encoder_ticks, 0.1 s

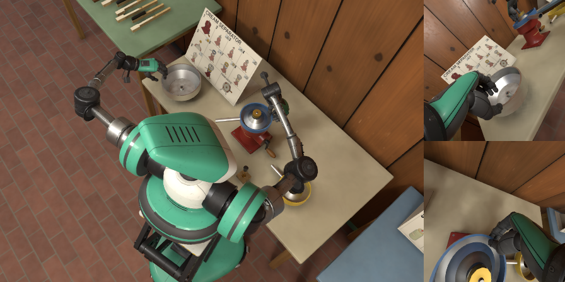R joints 80 19 -66 82 48 -106 91, 575 -56 181, -21 18 -96, 73 -63 -28, 0, tips 15 39 124, 20 53 125, 4 53 125, -12 46 119, -28 51 110. L joints 64 89 -77 72 162 -58 -97, 473 506 133, 25 -25 -93, -64 68 -36, 28, tips 15 -26 124, 21 -68 125, 4 -69 125, -13 -69 122, -27 -71 109. Torso joints 214. Base. Camera -248 -277 1502, 38 25 -89, 56 -83 1
2963,2261,1296,2977,2589,845,3088,0,15,39,124,20,53,125,4,53,125,-12,46,119,-28,51,110,2776,3064,1168,2871,3886,1390,939,28,15,-26,124,21,-68,125,4,-69,125,-13,-69,122,-27,-71,109,214,0,0,2048

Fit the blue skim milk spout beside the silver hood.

2963,2261,1297,2975,2590,846,3088,0,16,39,124,22,54,125,4,54,125,-12,47,120,-28,52,110,2776,3064,1168,2870,3886,1390,939,28,15,-25,124,21,-69,125,4,-68,125,-13,-69,122,-27,-71,109,214,0,0,2048
